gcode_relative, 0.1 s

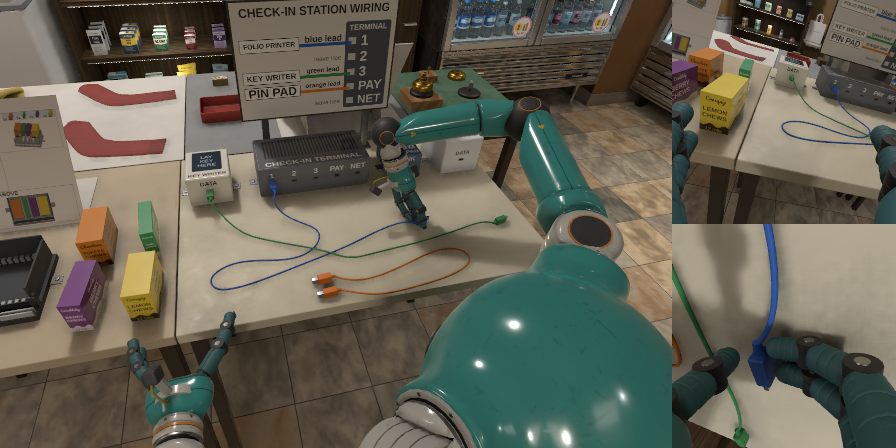R 458 -292 9, -40 -14 -91, 87 -35 -33, 24, tips 0 -42 146, 12 -4 138, -12 1 142. L 433 330 139, 87 -48 -11, -45 -87 21, 126, tips 0 75 145, 12 -74 147, -12 -74 147. Base. Camera 7 422 721, 53 -52 -67, -68 -73 3

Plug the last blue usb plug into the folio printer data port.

T1 G91 G1 X0.0 Y0.0 Z0.0 A0.0 B0.0 C0.0 S21.6
T1 M100 (thumb) 0.0 4.5 -1.0
T1 M100 (middle) 0.0 -3.7 -2.3
